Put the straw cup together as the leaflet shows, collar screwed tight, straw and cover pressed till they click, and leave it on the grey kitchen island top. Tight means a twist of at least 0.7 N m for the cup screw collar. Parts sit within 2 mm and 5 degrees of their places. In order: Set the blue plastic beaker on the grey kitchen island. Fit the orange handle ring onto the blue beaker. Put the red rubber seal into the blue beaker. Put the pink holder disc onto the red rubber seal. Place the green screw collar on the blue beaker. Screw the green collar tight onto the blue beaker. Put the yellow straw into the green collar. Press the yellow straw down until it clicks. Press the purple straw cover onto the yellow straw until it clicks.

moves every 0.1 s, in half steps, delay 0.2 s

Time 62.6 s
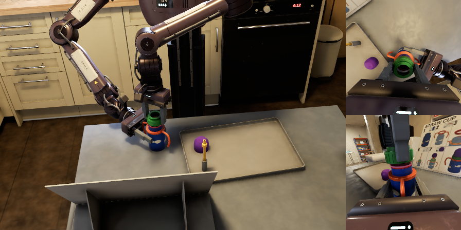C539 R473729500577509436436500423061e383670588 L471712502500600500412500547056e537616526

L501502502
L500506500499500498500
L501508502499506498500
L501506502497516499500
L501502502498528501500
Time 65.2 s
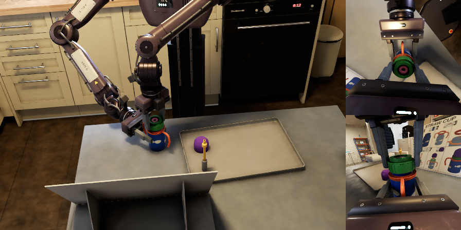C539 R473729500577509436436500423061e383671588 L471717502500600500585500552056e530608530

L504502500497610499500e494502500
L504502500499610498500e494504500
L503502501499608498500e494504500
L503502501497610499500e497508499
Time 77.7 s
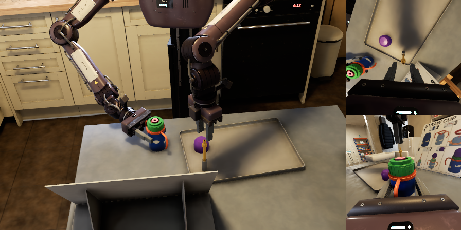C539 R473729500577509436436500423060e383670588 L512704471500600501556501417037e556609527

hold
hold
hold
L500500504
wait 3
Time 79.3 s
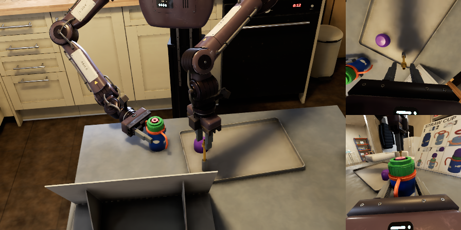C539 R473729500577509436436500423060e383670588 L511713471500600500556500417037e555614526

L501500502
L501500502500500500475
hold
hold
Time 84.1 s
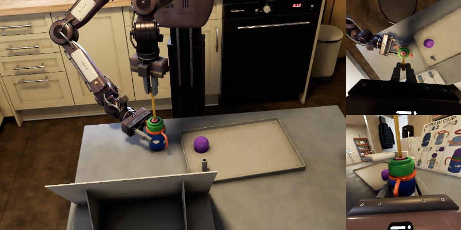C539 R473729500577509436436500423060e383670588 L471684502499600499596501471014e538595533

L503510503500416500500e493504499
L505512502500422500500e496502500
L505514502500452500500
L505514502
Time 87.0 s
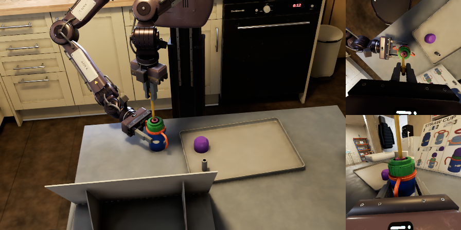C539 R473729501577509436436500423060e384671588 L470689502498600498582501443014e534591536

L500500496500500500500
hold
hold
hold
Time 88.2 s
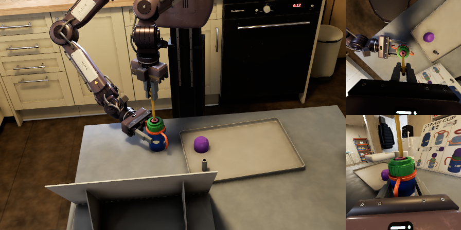C539 R473729500577509436436501423060e383671588 L471688501499600496582499443015e535590537

hold
L503500501
hold
L503500501
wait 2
L504500505
L503500507
L502500506
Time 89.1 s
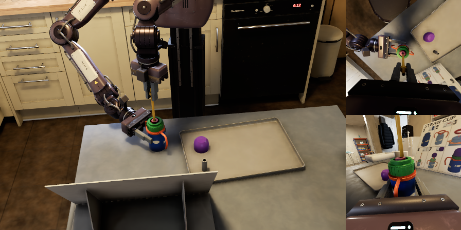C539 R473729500577509436436501423060e383671588 L471688501499600496582499443015e535590536

hold
L503500503
L503500503
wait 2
L503498503
hold
L503498503
hold
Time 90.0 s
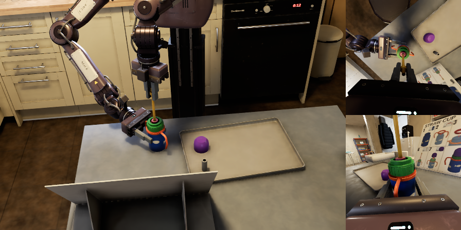C539 R473729500577509436436501423060e383671588 L471688502499600496582499443015e536590536

L503502503
hold
L503504501
L503506501
L503506501
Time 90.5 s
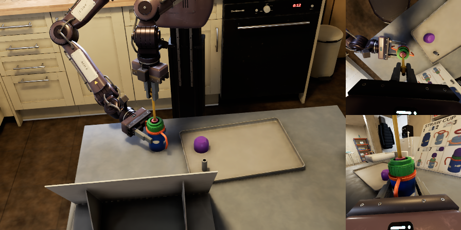C539 R473729500577509436436501423060e383671588 L471689502499600496582499443015e536590536

L503504501
hold
hold
hold
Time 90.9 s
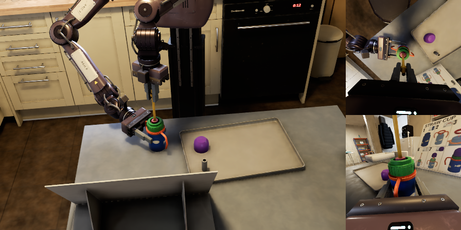C539 R473729500577509436436501423060e383671588 L471690502499600496582499443015e536591536

hold
hold
L502498504
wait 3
L503508501
L503518501
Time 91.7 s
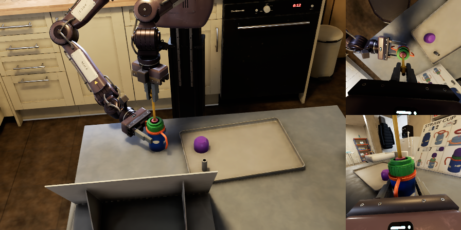C539 R473729500577509436436501423060e383671588 L471690502499600496582499443015e536591536

L503534501
L501546502
L501552502
L503552501
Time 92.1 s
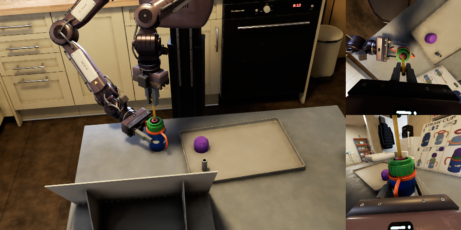C539 R473729500577509436436501423060e383671588 L471697502499600496582499443015e534595534

L503546501
L503538501
L501530502499500498500
L501522502501500497500
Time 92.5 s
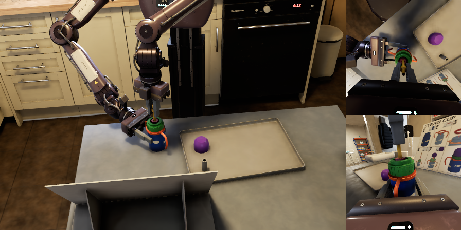C539 R473729500577509436436501423060e383671588 L471708502499600496582499443015e533601532

L503512501
L503506501500500500510
L503502501500500500508
hold
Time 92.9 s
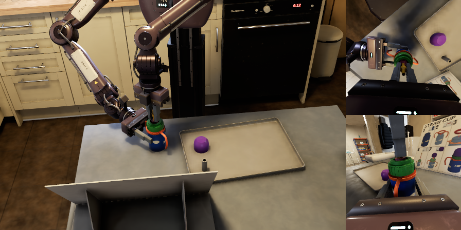C539 R473729500577509436436501423060e383671588 L471711502500600496582498443015e531603531

hold
hold
hold
hold
hold
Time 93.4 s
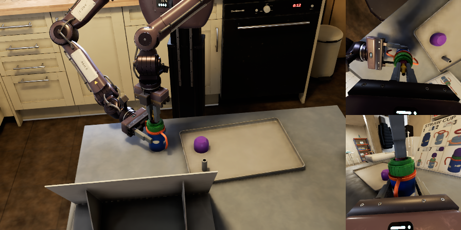C539 R473729500577509436436501423060e383671588 L471711502500600497582498443015e531603531

hold
hold
L503496501
L503494501500500500478
hold
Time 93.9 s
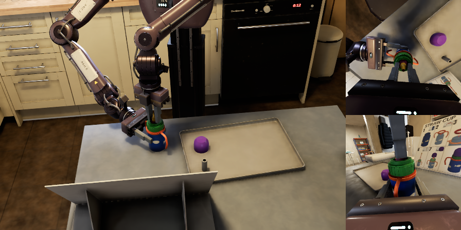C539 R473729500577509436436501423060e383671588 L471711502500600497582498443023e531603531

hold
hold
hold
hold
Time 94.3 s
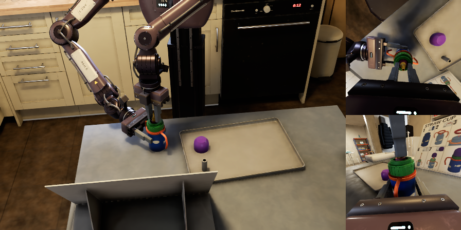C539 R473729500577509436436501423060e383671588 L471711502501600497582498443017e531603531

hold
L503500501
L503504501
L503508503
L503514503
L503516503
L503518501
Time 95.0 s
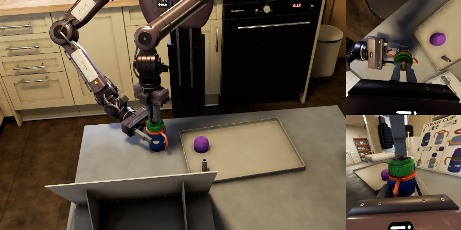C539 R473729500576509436436501423060e383671588 L471711502500600496582498443014e530603531

L503514501
L503510501
L503504501
L503498503
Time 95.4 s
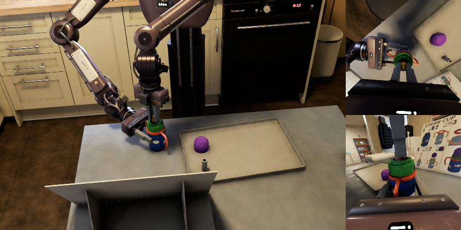C539 R473729500576509436436501423060e383671588 L470711502500600497582498443014e530603531

L503496503
L503492501e493490505
Le493490505
hold
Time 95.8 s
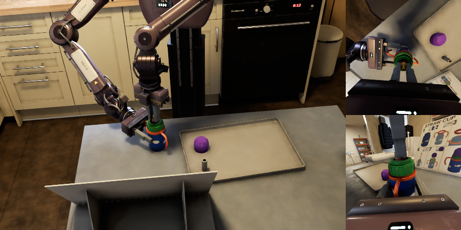C539 R473729500577509436436501423060e383671588 L470711502500600497582498443014e530602531

hold
L503498503
L503500503500500500515
L503500501
hold
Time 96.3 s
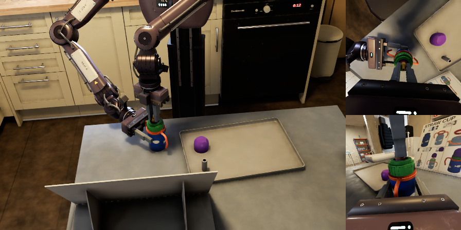C539 R473729500577509436436501423060e383671588 L471711502500600497582498443014e530602532

hold
hold
hold
L503498503
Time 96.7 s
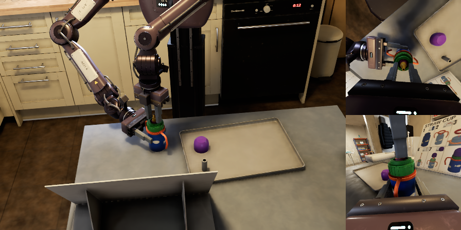C539 R473729500577509436436501423060e383670588 L471711502501600497582498443029e530602532

L502488504503500501500
L502476504507500501500
L503458503
L505442502
L513442501
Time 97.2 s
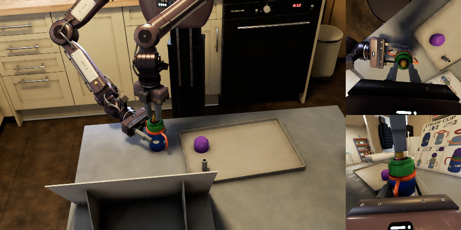C539 R473729500577509436436501423060e383670588 L471704502500600500582500443029e531600532

L526454500500500500540
L540480498500500500540
L554508495500500500540
L569538493502500499540
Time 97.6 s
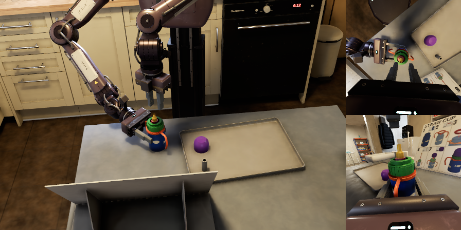C539 R473729500577509436436501423060e383671588 L475697501500600499582500443029e537594534

L578558493500498500535e556538479
L579566493e567556474
L579566493e571564477
L578566493e563560484
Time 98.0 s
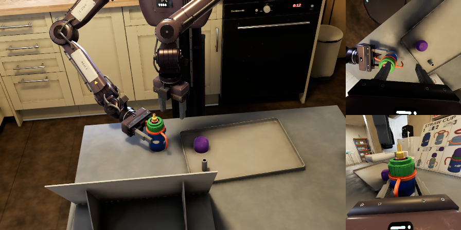C539 R473729500577509436436501423060e383671588 L491708499500600500583500444074e550601530

L571564494500500500500e554558490
L559554495e543550495
L544544497e527536497
L528530499e510522498
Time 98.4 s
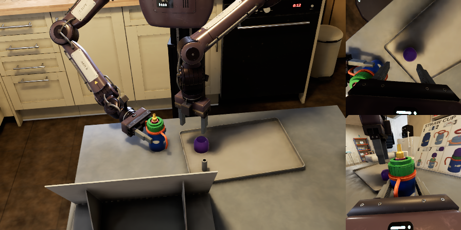C539 R473729500576509436436501423060e383670588 L506722498500600500583500444074e563613528

L515518500e504514498
hold
hold
L501500502
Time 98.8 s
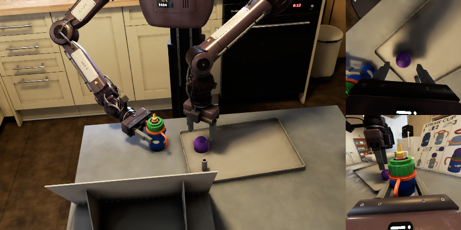C539 R473729500576509436436501423060e383671588 L510727497500600500583500444074e565616528

L501500502
hold
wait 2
L501508502
L500518500
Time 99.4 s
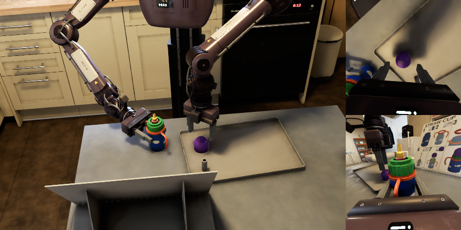C539 R473729500577509436436501423060e383671588 L510727497500600500583500444074e565616528

L500526500
L501530502
L501532502
L500530500e494530496
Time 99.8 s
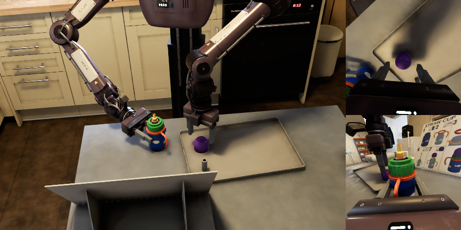C539 R473729500577509436436501423060e383671588 L510731497500600500583500444074e564619527

L501528502e497538497
L503526501500500500484
L503520501
L501512502
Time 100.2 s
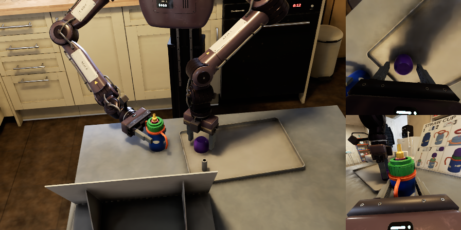C539 R473729500577509436436501423060e383670588 L510738497500600500583500444074e563625526

L499504503
hold
L501500502500500500460
L503500501500500500460
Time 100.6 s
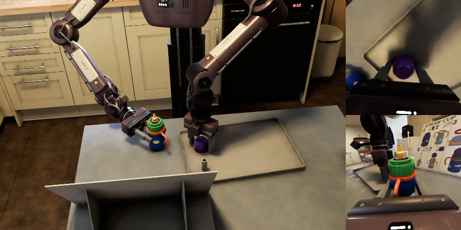C539 R473729500577509436436501423060e383670588 L510741497500600500583500444058e563627526

L503500501500500500490
L501500502500500500490
L501500502500500500490
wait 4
L501488502
L499474503
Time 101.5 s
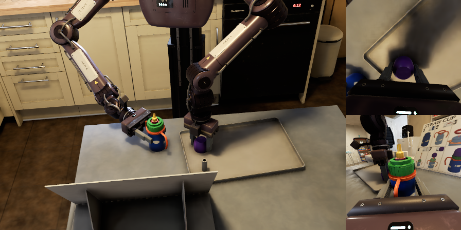C539 R473729500577509436436501423060e383670588 L510741497500600500583500444053e563627526

L493456503
L483442505
L467428505
L453422507
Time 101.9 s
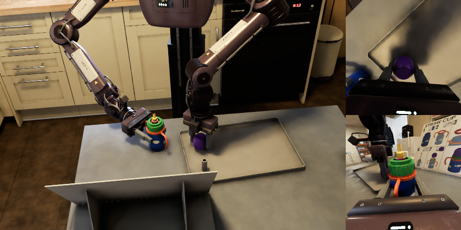C539 R473729500577509436436501423060e383670588 L509734497500600500583500444053e564622526

L439422510
L429424512
L427426511
L425426512500502500500
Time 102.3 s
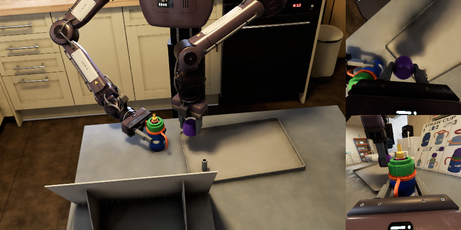C539 R473729500577509436436501423060e383670588 L497717499500600500583500444053e557614526

L427430511e436466507
L430440510
L441462510
L456490508
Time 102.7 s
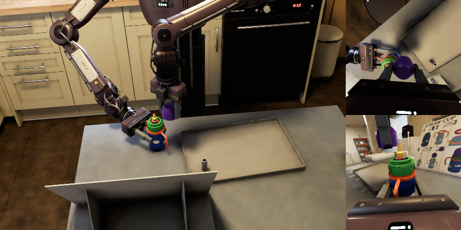C539 R473729500577509436436501423060e383671588 L480702501500600500582500443053e544607528

L472518505
L486538504
L496544502
L501538502
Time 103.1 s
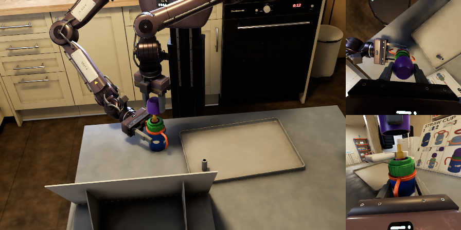C539 R473729500577509436436501423060e383671588 L471702502500600500582500443053e537610528

L501526502
L503514501
L503506501
hold
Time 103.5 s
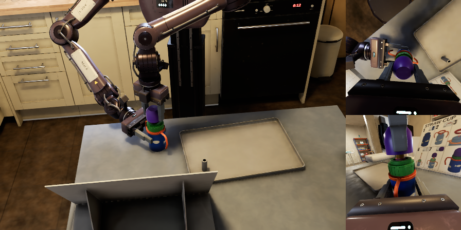C539 R473729500577509436436501423060e383671588 L470709502500600500582500443053e536613527

hold
L503498503
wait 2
L504502500
L504508500
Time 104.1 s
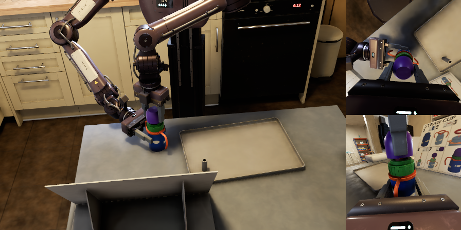C539 R473729500577509436436501423060e383671588 L471710502500600500582500443053e536613527

L504508500498486501500
L503506501498468501500
L503502503500446500500
L503502501500428500500
